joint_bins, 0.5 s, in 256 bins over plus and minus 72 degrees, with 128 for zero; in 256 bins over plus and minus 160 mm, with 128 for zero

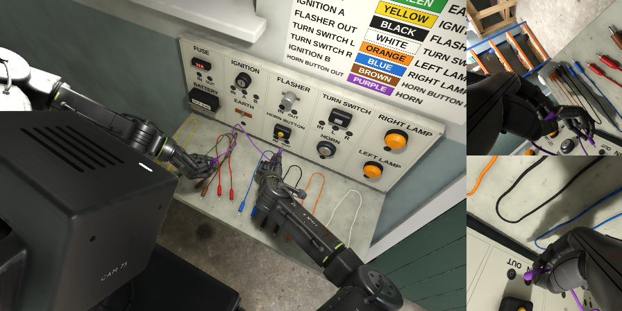R joints 45 29 -80 97 -3 -47 -90, 579 -25 82, 98 19 4, -2 32 -95, 3, tips 12 30 105, 20 46 106, 5 46 105, -9 36 47, -18 35 43. L joints 109 59 -146 127 41 9 -62, 422 112 161, 77 -51 -40, 63 72 29, 7, tips 13 -28 105, 20 -48 105, 5 -46 105, -9 -36 47, -18 -35 43. Torso joints 765. Base. Camera 80 -153 868, 47 27 -84, 49 -87 -1

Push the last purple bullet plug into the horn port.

129 127 128 124 129 131 128 0 127 124 130 128 129 129 128 128 128 128 128 128 128 128 128 128 128 128 128 128 128 128 0 128 128 128 128 128 128 128 128 128 128 128 128 128 128 128 128 128 128 128
